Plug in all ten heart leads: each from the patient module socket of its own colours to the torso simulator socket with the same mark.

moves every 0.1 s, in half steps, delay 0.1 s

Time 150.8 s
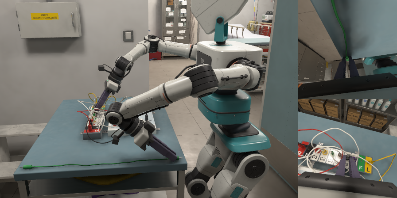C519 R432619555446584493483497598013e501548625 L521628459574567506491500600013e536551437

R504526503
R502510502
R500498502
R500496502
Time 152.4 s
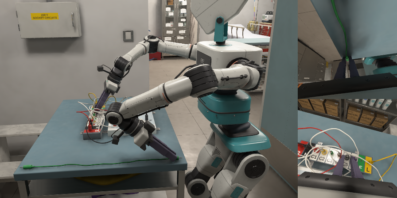C519 R432619555448585494482496598023e501547625 L520627459574567506492500600013e536550436

R518424503500500502500 L499422508489518517500e521438497
R524402504499496504500 L499402518478532527500e528414504
R536392516506492503500 L497402534470542538500e525406518
R545396533514488502500 L490412549467548545500
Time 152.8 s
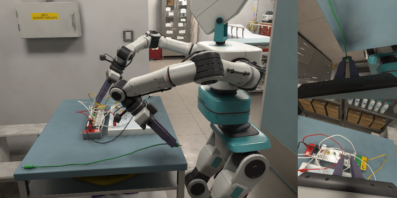C519 R436600556446584493480495598023e505537629 L520610462562577485509512599013e542533437

R557420560523488497500 L486426563472550552500
R566450583528490488512 L486438577479550555500
R570482598532492479500 L484450589491546559500
R570504606533494473500 L481458596500544563500e528436539
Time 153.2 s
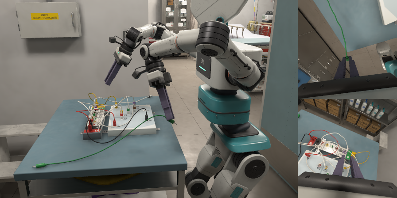C519 R449585571450587503471480594023e512529639 L517594477513587453533541585013e546516447

R570516608534496467500 L478462604512540565500e534444530
R572520608532498463500 L475464609523534562500e533460519
R570524606531500458500e514500525 L472470613532526556500e522474516
R570526606527502454500e511506522 L470478617539518547500e507482519
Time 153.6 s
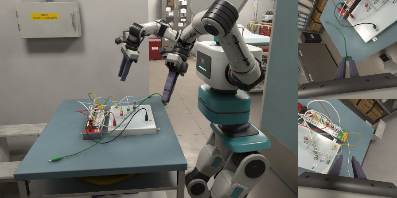C519 R465588594472593523461467586035e517528647 L512585500457583465533550580013e552506453

R570530606522506447500e511502520 L465490620541510535500e487486530
R570534606519512442500e509506518 L463500620543504525500e473494542
R569536604512518439500e501524520 L463508620544500519500
R569544600506522434500e496542526 L463516618543498513500
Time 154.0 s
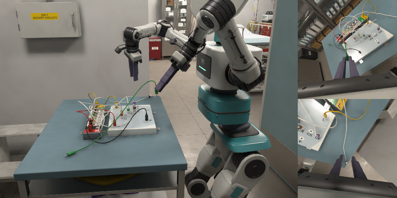C519 R481594617512592538453471584035e519531652 L505583526435575492527533591013e547503463

R567560589498528433500e489546517 L462528615543494507500
R562574572492532434500e485542504 L462540612540492502500
R551582550494526450500e484548501 L466562598531492497500
R538584530496518471500e487552506 L471584582519492493500
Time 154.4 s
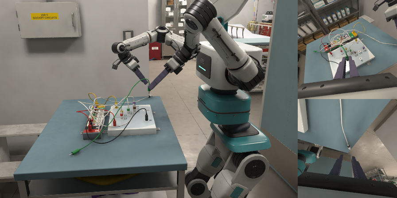C519 R495608635561574527464496593035e516541654 L497591551431572511522506597013e535509479

R524570514e493540507 L479592559509494491500
R513550506500502498500e501520506 L484590538503496494500
R508524501 L491572521
R502508500 L494550511
